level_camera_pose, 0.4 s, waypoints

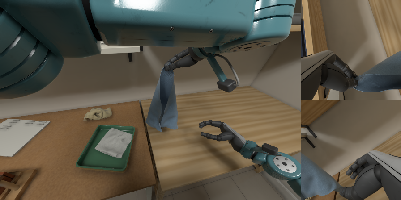R 233 373 267, -94 22 25, 26 0 97, 31, tips 15 23 124, 21 70 126, 5 70 125. L 64 123 338, -66 61 43, -51 5 -86, 0, tips 15 -43 124, 22 -51 126, 4 -44 123. Base. Head -12 38. Camera 552, 0 62 79, 100 0 0
R558593317406522525526500597031t500500500i500500500m500500500 L516531334434561543449505414000t500500500i500500500m500500500 B500500500 E500500

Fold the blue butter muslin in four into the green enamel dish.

R556594317406521526527500596020t500506500i500494500m500495500 L515531335t504471486i497522489m501506497 E499500
